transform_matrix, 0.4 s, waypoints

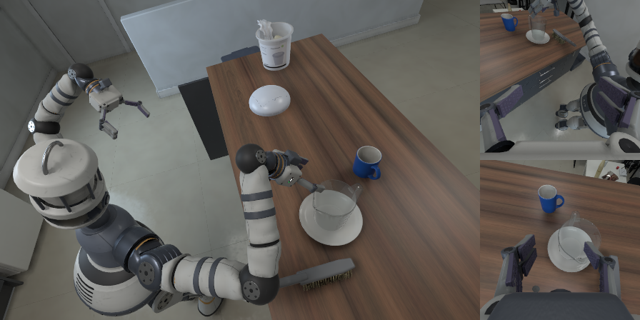R 419 -476 223, 52 -42 -74, -58 -81 5, 85. L 296 75 330, -12 -81 -58, -97 -2 23, 120. Camera 40 -602 826, 44 44 -78, 52 -83 -17
right matrix: 0.626 -0.579 0.522 0.419 -0.405 -0.814 -0.417 -0.476 0.666 0.049 -0.744 0.223; gripper: 0.085
left matrix: 0.199 -0.972 -0.123 0.296 -0.591 -0.019 -0.806 0.075 0.782 0.233 -0.578 0.330; gripper: 0.120

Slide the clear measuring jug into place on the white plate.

right matrix: 0.596 -0.601 0.532 0.418 -0.467 -0.799 -0.380 -0.477 0.653 -0.022 -0.757 0.216
left matrix: 0.198 -0.973 -0.122 0.296 -0.591 -0.019 -0.807 0.075 0.782 0.232 -0.578 0.331
